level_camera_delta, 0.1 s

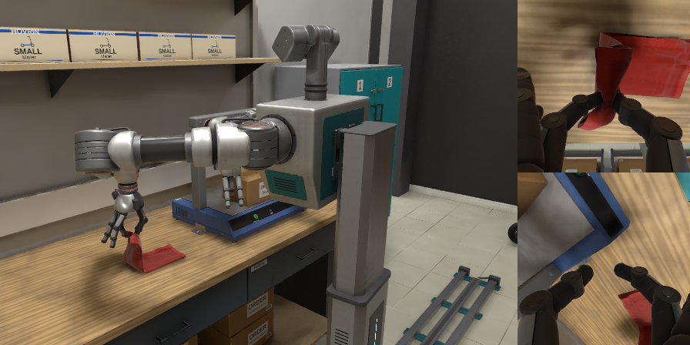R -111 499 1489, -7 97 25, 26 26 -93, 22, tips 0 -21 145, 23 102 129, 0 19 147, -23 101 131. L -416 579 1290, 0 100 0, 73 0 68, 3, tips 0 15 144, 23 -84 143, 0 -6 146, -23 -77 145. Base. Camera 706, 0 27 96, 100 0 0

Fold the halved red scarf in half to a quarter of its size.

R500500500500500500499t500500500i500500500m500500500r500502498 L512483511500500500497t500478489i500495497m500531480r500499500 B500500500
